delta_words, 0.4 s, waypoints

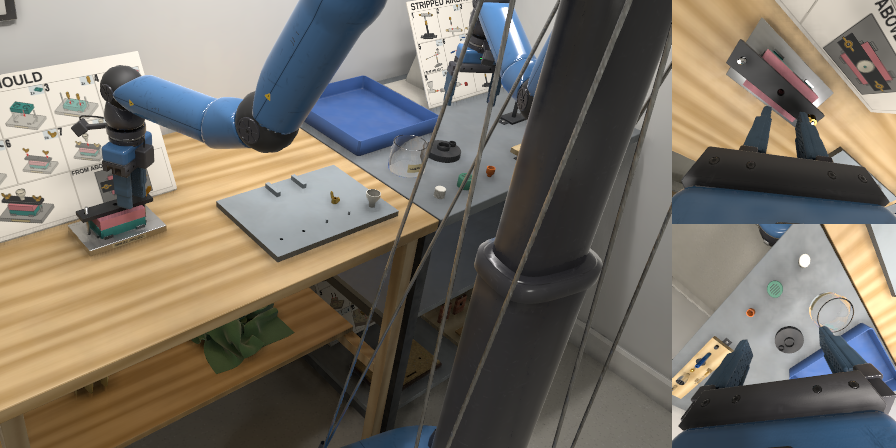R 369 646 1504, 0 100 0, -99 0 -16, 94. L -320 756 1156, 0 100 0, 33 0 95, 35. Base. Camera 844, 5 56 83, 100 -10 0

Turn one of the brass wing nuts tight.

R left 1 away 1 tipaway 0 L left 20 away 20 tipaway 0 B500500500
